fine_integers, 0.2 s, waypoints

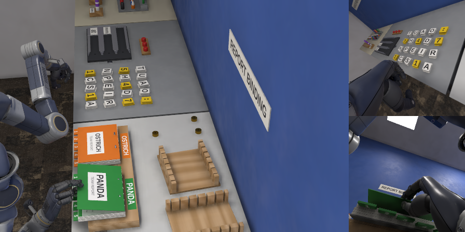R 318 17 947, 99 7 13, -12 -13 98, 0, tips 15 40 124, 24 52 126, 7 53 125, -10 43 56, -22 42 51. L 400 559 997, 0 -1 -100, -76 -65 0, 17, tips 17 -24 106, 17 -70 107, 6 -44 74, -10 -40 66, -22 -40 59. Base. Camera 104 -1282 2135, 32 75 -58, 92 -39 0
31837,1674,94714,11687,11074,14188,0,1469,3993,12367,2371,5234,12551,660,5332,12472,-1025,4304,5610,-2190,4173,5065,40005,55864,99694,28455,-13199,29,1717,1691,-2443,10620,1695,-6954,10745,627,-4366,7407,-1001,-4018,6577,-2173,-3957,5912,0,0,0

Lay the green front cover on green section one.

31787,1642,94571,11661,11022,14073,62,1688,5221,11893,2184,4607,12306,582,4664,12105,-1059,4252,5576,-2151,4171,5059,40033,55784,99727,28458,-13201,25,1790,1655,-2470,10622,1683,-6944,10747,628,-4367,7462,-1008,-4039,6540,-2151,-3959,5916,13,8,1
